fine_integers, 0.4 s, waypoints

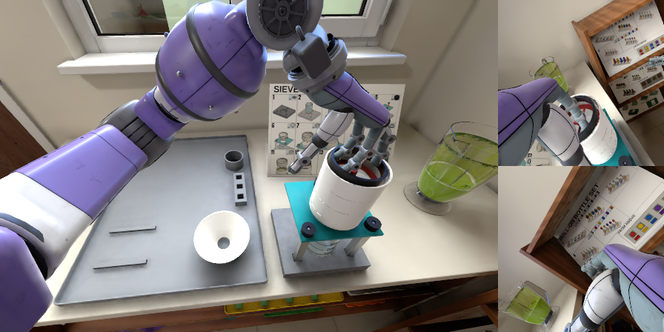R 264 -315 94, 98 21 0, 21 -98 0, 96, tips 15 -12 123, 21 106 124, 4 106 125, -13 107 122. L 431 -6 292, -11 -5 -99, -51 86 1, 94, tips 16 26 117, 21 -52 123, 5 -112 123, -12 -54 120. Base. Head 24 43. Camera 173 33 500, 66 30 -69, 41 -91 0
26382,-31484,9386,-21123,-2227,-21092,9600,1495,-1208,12305,2111,10571,12422,396,10637,12531,-1254,10674,12161,43117,-568,29207,7966,-29115,310,9370,1636,2639,11699,2100,-5225,12333,522,-11236,12345,-1181,-5374,12001,0,0,0,4198,7576

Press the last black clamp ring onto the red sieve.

26455,-31417,9361,-21155,-2393,-21053,9600,1492,-1200,12307,2112,10562,12425,393,10631,12533,-1256,10665,12164,43199,-751,28607,7957,-29159,708,9535,1552,2664,11616,2081,-4933,12210,225,-11825,12143,-1085,-5084,11903,-14,32,-2,4277,7587
